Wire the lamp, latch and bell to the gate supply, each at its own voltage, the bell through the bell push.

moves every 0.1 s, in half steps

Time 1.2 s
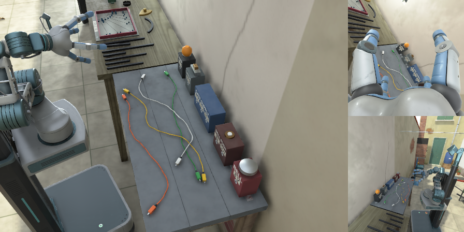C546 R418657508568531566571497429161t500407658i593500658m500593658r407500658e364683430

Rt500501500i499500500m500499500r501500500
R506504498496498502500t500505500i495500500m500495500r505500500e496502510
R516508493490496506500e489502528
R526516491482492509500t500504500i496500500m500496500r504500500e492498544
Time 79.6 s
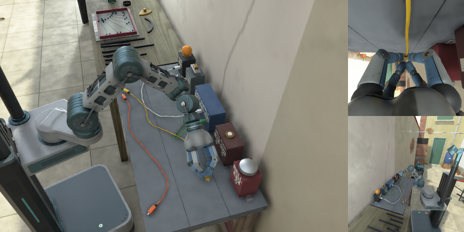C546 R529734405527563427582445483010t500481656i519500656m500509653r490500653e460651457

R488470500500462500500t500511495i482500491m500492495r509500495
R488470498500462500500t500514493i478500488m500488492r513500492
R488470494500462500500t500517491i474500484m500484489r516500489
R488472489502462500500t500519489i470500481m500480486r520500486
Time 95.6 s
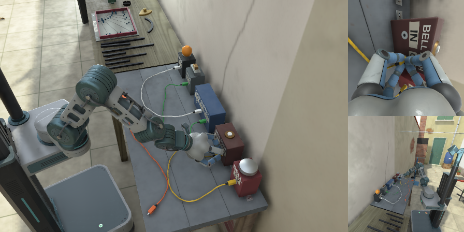C546 R543735428578560520558444441008t500482655i508500651m500509651r482500655e444646422

hold
R530502509
R536502510
R541502512
R543504512
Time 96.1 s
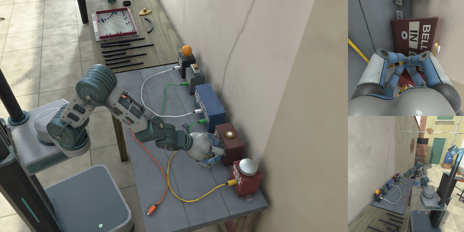C546 R543735428577560520558444441008t500482655i508500651m500509651r482500655e444646422

R543504512
R541504512t500519490i479500485m500479485r529500482
R524502507t500507497i493500495m500493495r511500495
R510500502t500499500i501500500m500501500r499500500
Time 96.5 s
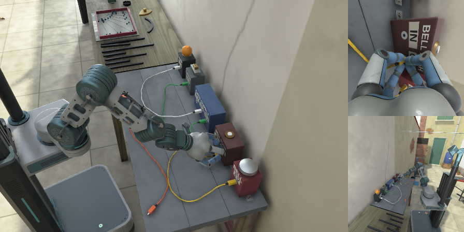C546 R543735428578560520558444441010t500481655i509500652m500510652r481500655e444646423

R504500502t500497500i503500500m500503500r497500500
R502500502t500496500i504500500m500504500r496500500
R500500502t500490501i514500503m500514503r491500501
R496500500t500488503i516500505m500516505r489500502
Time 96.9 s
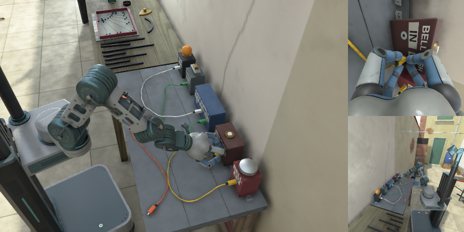C546 R543735428579559520557443441019t500475655i513500652m500513652r476500655e443646422

R490496498t500493502i519500506m500519506
R486492497t500499501i519500506m500519506r497500501
R480492497i518500505m500518505
R476494497i514500503m500514503
